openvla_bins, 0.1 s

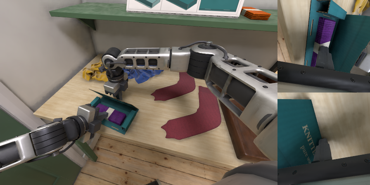R -92 29 550, 0 71 70, 42 -63 65, 0. L -140 91 470, 34 -8 94, 26 -95 -17, 0. Base. Head -18 45. Camera 429, 0 -71 -70

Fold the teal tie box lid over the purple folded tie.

128 129 130 128 128 128 0 128 128 128 128 128 128 0 128 128 128 128 128
